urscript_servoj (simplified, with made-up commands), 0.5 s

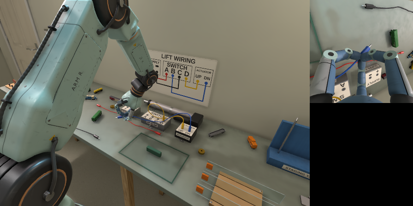R joints -9 29 104 33 52 -73, 423 185 941, -20 42 -88, 54 80 26, 1, tips 0 -10 133, 5 3 130, -8 5 133. Torso joints 284. Base. Camera -55 -287 1391, 74 45 -49, 53 -85 2
servoj([-0.1602, 0.5133, 1.8166, 0.5753, 0.9139, -1.2793])
rq_move(254)
set_thumb([0.000, -0.010, 0.133])
set_index([0.005, 0.003, 0.130])
set_middle([-0.008, 0.005, 0.133])
set_torso([0.284])
set_base([0.000, 0.000, 0.0000])

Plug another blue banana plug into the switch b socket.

servoj([-0.3694, 0.3704, 1.9238, -0.3048, 0.6224, -0.5720])
rq_move(253)
set_thumb([0.000, 0.004, 0.123])
set_index([-0.009, -0.005, 0.119])
set_middle([0.009, -0.005, 0.117])
